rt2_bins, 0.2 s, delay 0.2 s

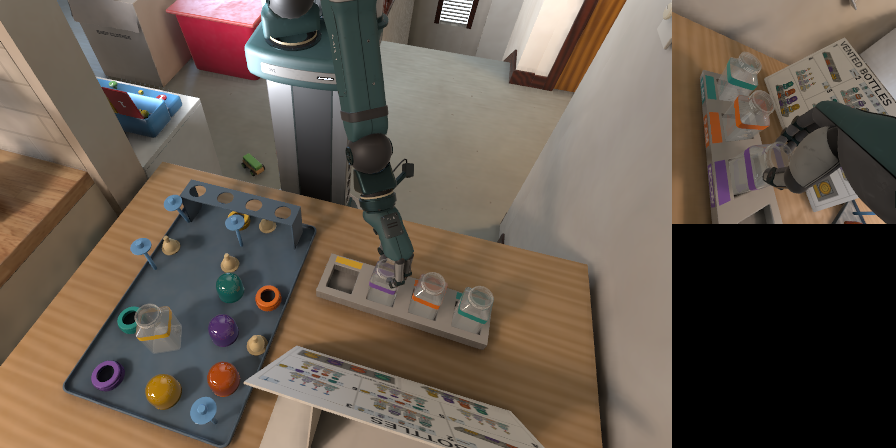R 558 335 126, 5 -1 -100, 82 58 3, 34, tips 15 20 124, 21 70 125, 4 70 126. Base. Camera 983 313 812, -59 -12 -80, -23 97 2

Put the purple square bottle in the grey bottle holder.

0 128 128 120 133 130 120 204 129 131 127 129 127 128 129 127 128 128 128 128
